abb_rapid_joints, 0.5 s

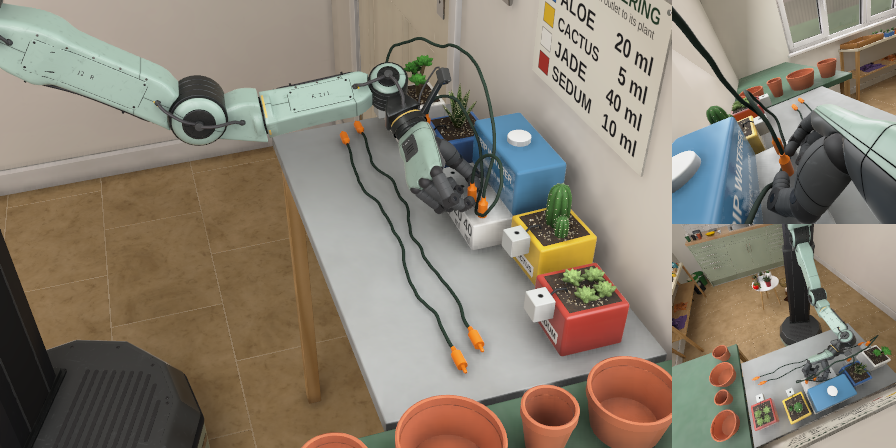R joints -15 49 47 -59 -79 141, 888 5 62, 76 -20 -61, -25 -97 1, 14, tips 22 33 129, 23 80 131, 7 53 90, -13 48 80. Torso joints 532. Camera 792 -1160 907, -10 79 -61, 99 9 -5
MoveAbsJ [-14.9,48.9,47.2,-58.6,-78.5,140.9], vmax, fine, tool0;
g_MoveTo 14.0;
Set_thumb [21.9,33.2,128.9];
Set_index [23.0,79.7,130.6];
Set_middle [7.5,52.7,89.6];
Set_ring [-13.2,48.4,79.8];
Set_torso [531.5];

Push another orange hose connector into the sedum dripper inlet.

MoveAbsJ [-14.6,40.9,67.0,-57.6,-83.5,127.2], vmax, fine, tool0;
g_MoveTo 30.4;
Set_thumb [20.9,21.0,131.8];
Set_index [20.9,91.9,133.7];
Set_middle [7.4,52.8,89.8];
Set_ring [-13.1,48.2,80.3];
